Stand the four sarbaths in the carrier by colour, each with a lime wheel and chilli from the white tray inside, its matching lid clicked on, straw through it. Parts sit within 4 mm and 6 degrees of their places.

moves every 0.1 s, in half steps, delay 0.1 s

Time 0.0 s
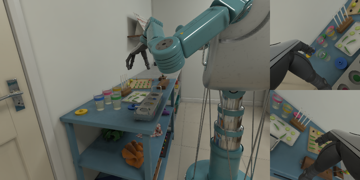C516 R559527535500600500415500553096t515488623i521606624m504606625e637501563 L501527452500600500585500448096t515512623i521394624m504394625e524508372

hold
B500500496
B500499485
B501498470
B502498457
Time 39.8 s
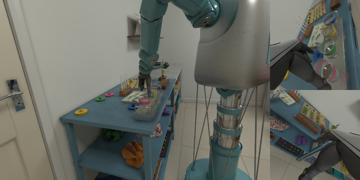C516 R661532559500600500414500551096t515488623i521606624m504606625e741456516 L507559438499600500531500405071t515511623i516396624m506455584e520456368

Lt500501500m500501494
Lm500500495
hold
L499498502t500497501i499506502
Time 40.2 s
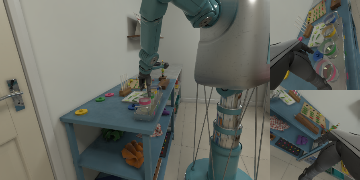C516 R661532559500600500414500551096t515488623i521606624m504606625e741456516 L507559438499600500531500405072t515512623i516394624m506457575e520456368

L498486510t500492502i499513502
L496474527t500487501i500516499
L496478555498500499500t500488500i500512497
L493492583t500490498i500509490
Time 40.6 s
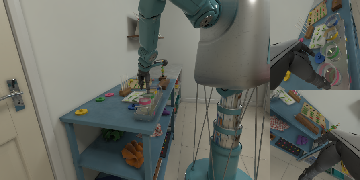C516 R661532559500600500414500551096t515488623i521606624m504606625e741456516 L507555442499600500531500405054t515502625i515410625m506457575e519454369

L490508598t500492493i501510484
L488520601t500489486i501511486
L489526600500500500500t500489484i501509491
L489528600t500490488i500503497
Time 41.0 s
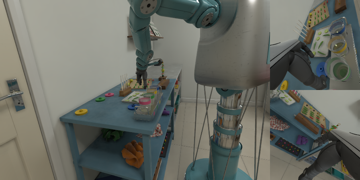C516 R661532559500600500414500551096t515488623i521606624m504606625e741456516 L505557463500600499531499405034t516489616i516423609m506457575e507462381

L489530600499500502500t500495494i500502499
L489532600499500502500t500497498i500501500
L489532600
L489532600500500500500t500497499i500503499m500500499
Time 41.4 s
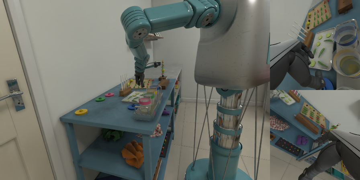C516 R661532559500600500414500551096t515488623i521606624m504606625e741456516 L503564484501600498531498405026t516482607i516426607m506457575e500480396

L489532600t501499500i500501500
L489534600i500499500m501500500
L490534598t501500500
L490534598500500500500i500499500m500500501
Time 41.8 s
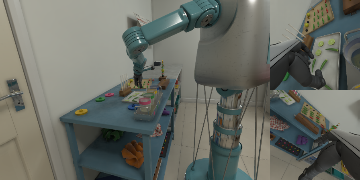C516 R661532559500600500414500551096t515488623i521606624m504606625e741456516 L500572506501600498531497405024t517481607i516426607m506457574e499494414

L489534597
L489536597e524530599
L489540592499500502500
L488542587
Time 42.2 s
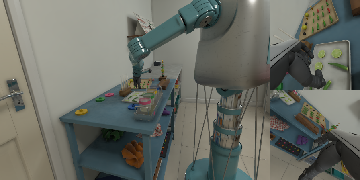C516 R661532559500600500414500551096t515488623i521606624m504606625e741456516 L498579527502600497531497405024t517480606i516426607m506457575e503502435

L491540565
L495534543
L495524521
hold
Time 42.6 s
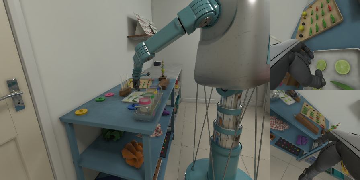C516 R661532559500600500414500551096t515488623i521606624m504606625e741456516 L497587539502600496531496405024t517480606i516426607m506457575e511507452

hold
hold
hold
L500520500
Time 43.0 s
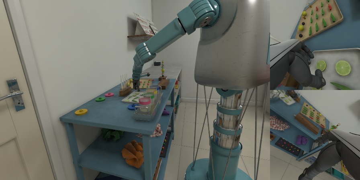C516 R661532559500600500414500551096t515488623i521606624m504606625e741456516 L497588540501600497531496405024t517480606i516426607m506457575e512508453

L502536501502500501500
L502536501
L499524502
L500514500
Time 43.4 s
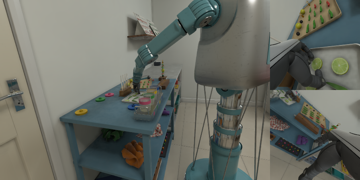C516 R661532559500600500414500551096t515488623i521606624m504606625e741456516 L497594540501600497531497405024t517480606i516426607m506457575e515510455

hold
Li500500501
hold
Lt500498500i500502501
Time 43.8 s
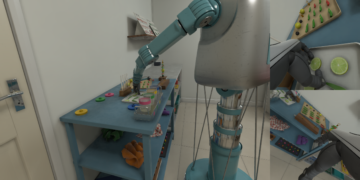C516 R661532559500600500414500551096t515488623i521606624m504606625e741456516 L497595540501600498531498405024t517480606i517426607m506457575e516511456

Lt500499500i500501500m500500499
Lt500497500i500503500m500500498
Lt500494499i501505499m500500497
Li501506499m500500497
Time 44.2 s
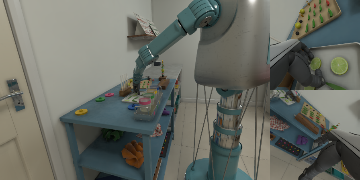C516 R661532559500600500414500551096t515488623i521606624m504606625e741456516 L497595540501600498531497405020t517478606i517429607m506456573e516511456

Lt500495499i501505499m500500497
Lt500496499i500504499m500500497
Li500503500m500500497
Lm500500497
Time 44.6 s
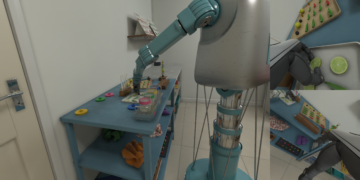C516 R661532559500600500414500551096t515488623i521606624m504606625e741456516 L497595540501600497531497405013t517473605i517433606m506456569e516511456

Lt500499500i500501501m500500497
Lm500500497
L500496500m500499499
L500488500m500500501
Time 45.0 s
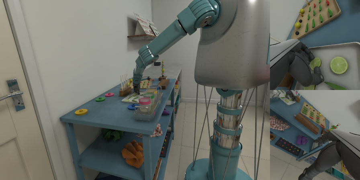C516 R661532559500600500414500551096t515488623i521606624m504606625e741456516 L497595540501600497531497405013t517473606i517433607m506456566e516511456

L500476500m500500503
L500468500i500501500m500500503
L500462500t501500500m500500503
L500462500m500500503
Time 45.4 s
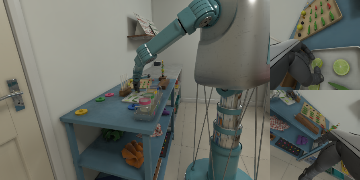C516 R661532559500600500414500551096t515488623i521606624m504606625e741456516 L497590540501600497531497405013t517473606i517433607m506456569e513509454

L500474500
L500490500m500500502
hold
Lm500500501
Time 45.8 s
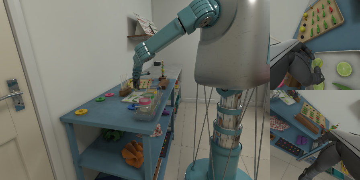C516 R661532559500600500414500551096t515488623i521606624m504606625e741456516 L497585540501600497531497405013t518473606i517433607m506456572e511507452

Lm500500501
hold
L502496497
L511480488e484486481
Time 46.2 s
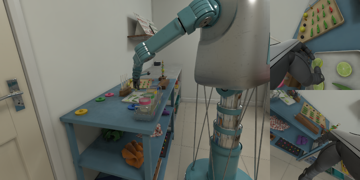C516 R661532559500600500414500551096t515488623i521606624m504606625e741456516 L497585540501600497531497405013t518473606i517433607m506456572e511507452

L521464473
L535452454
L546450437
L554450430498500499500
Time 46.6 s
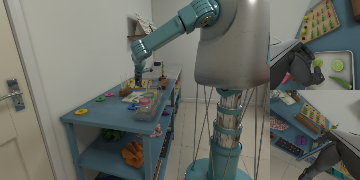C516 R661532559500600500414500551096t515488623i521606624m504606625e741456516 L504576531500600498531498405013t518473606i517433607m506456573e504503440

L556452427
L557456425
L559460426
L560466425e489476446
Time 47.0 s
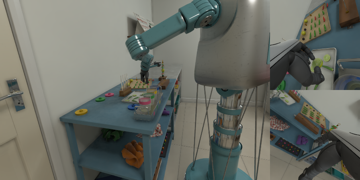C516 R661532559500600500414500551096t515488623i521606624m504606625e741456516 L514567517500600498531498405013t518473606i517433607m506456573e501500429

L556474427e492478453
L549492437
L540508450
L524520468m500500501
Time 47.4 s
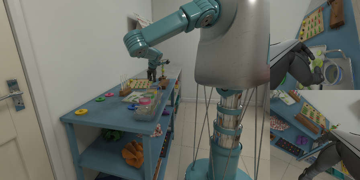C516 R661532559500600500414500551096t515488623i521606624m504606625e741456516 L526563503501600498531497405013t518473606i517433607m506456573e499496418

L510524485
L503514495
L501504498498500499500
hold
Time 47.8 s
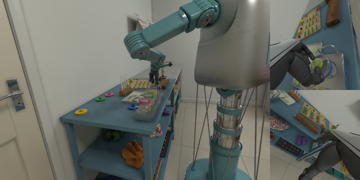C516 R661532559500600500414500551096t515488623i521606624m504606625e741456516 L528566499501600497531497405013t518473606i517433607m506457573e500498416

hold
hold
L499498502t500502501i500499501
Lt499505501i499496501
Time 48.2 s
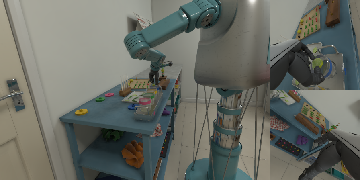C516 R661532559500600500414500551096t515488623i521606624m504606625e741456516 L528566499501600497531496405013t518473606i517433607m506457573e500498416

L499494502t499507501i499493500m500500501
L495480504t499506500i499493500
L485470511
L462484530500502500500i500498500
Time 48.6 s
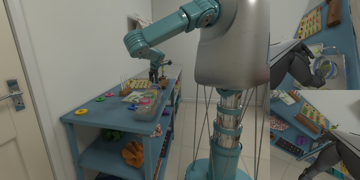C516 R661532559500600500414500551096t515488623i521606624m504606625e741456516 L527562501501600497531496405024t517480606i516426608m506457574e499496416

L441506547500504500500
L431524554500504500500
L428532557503504500500
L428536557502506501500e502506543
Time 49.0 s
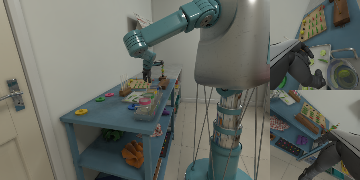C516 R661532559500600500414500551096t515488623i521606624m504606625e741456516 L515565510501600496529496404024t517480606i516425608m506457574e499496420

L430540556
L431542554502504501500
L436548550502504501500
L442556545502504501500
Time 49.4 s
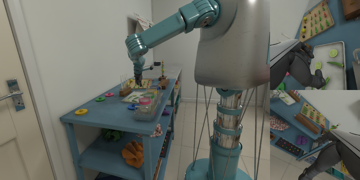C516 R661532559500600500414500551096t515488623i521606624m504606625e741456516 L498576523501600497525497403024t517480606i516425608m506457574e501500433

L452560537500504500500
L468554524
L485544511
L493526503502500501500
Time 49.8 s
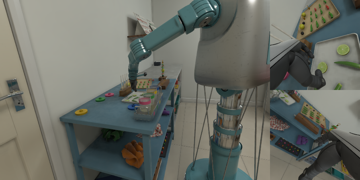C516 R661532559500600500414500551096t515488623i521606624m504606625e741456516 L491586529502600497523496403024t517480606i516425608m506457574e505503442

hold
hold
hold
L500520497i500501500
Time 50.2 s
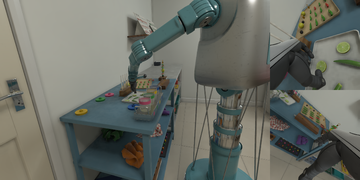C516 R661532559500600500414500551096t515488623i521606624m504606625e741456516 L491588529501600497523497403024t517480606i516425608m506457574e506505444

L500538497499500502500
L501538498
L500526500
L500512500
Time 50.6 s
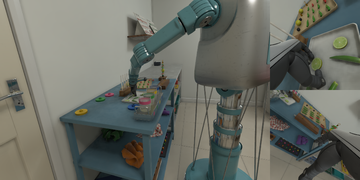C516 R661532559500600500414500551096t515488623i521606624m504606625e741456516 L491594528501600497523497403024t517480606i517426608m506457574e509508446

hold
hold
Lt500498500i500502500
Lt500499500i500501500
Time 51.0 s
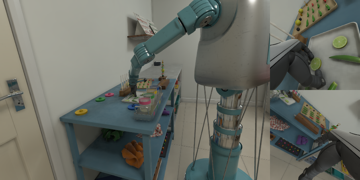C516 R661532559500600500414500551096t515488623i521606624m504606625e741456516 L491595529500600497523497403023t517480606i517427607m506457574e510509446

Lt500497500i500503500m500500498
Lt501495499i501506499m500500497
Lt501494499i501506499m500500497
Lt501494499i501505499m500500497
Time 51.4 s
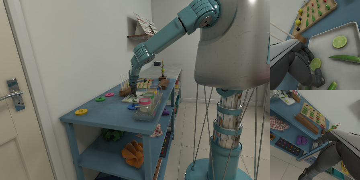C516 R661532559500600500414500551096t515488623i521606624m504606625e741456516 L491595528500600497523497403018t517477606i517431606m506456572e510509446

L500502500t500496499i500504499m500500497
Lt500498500i500502500m500500497
Lm500500497
Li500501501m500500497
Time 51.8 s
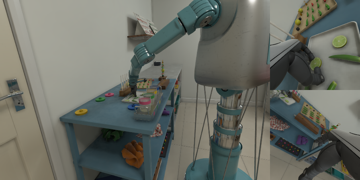C516 R661532559500600500414500551096t515488623i521606624m504606625e741456516 L491595528500600497523497403014t517474606i518434606m506456569e510509447

L500500500
L500494500m500500501
L500488500m500500502
L500478500i500501500m500500503
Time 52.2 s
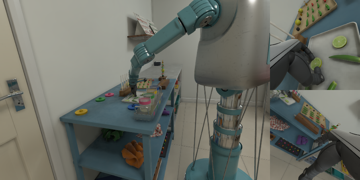C516 R661532559500600500414500551096t515488623i521606624m504606625e741456516 L491594528500600497523497403013t517473606i517433607m506456567e509509446

L500468500m500500503
L500462500m500500503e482474487
L500460500
L500474500m500500502
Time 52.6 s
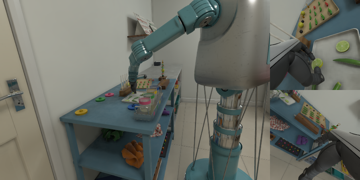C516 R661532559500600500414500551096t515488623i521606624m504606625e741456516 L491586528500600497523497403013t517473606i517434607m506456571e505504443

hold
L502500501
Lt500501500m500500501
L501498498
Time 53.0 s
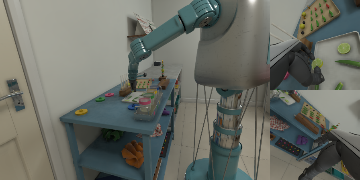C516 R661532559500600500414500551096t515488623i521606624m504606625e741456516 L491585528500600497523497403013t517473606i517434607m506457572e505503443

L504480491
L508460479
L515450454
L522448430
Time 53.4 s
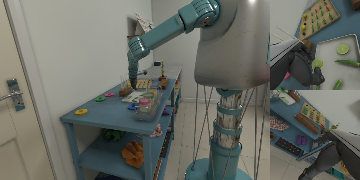C516 R661532559500600500414500551096t515488623i521606624m504606625e741456516 L492580525500600497523497403014t517474606i517434607m506457573e503501439

L527454416
L531460410
L532466408500502497500
L532472405
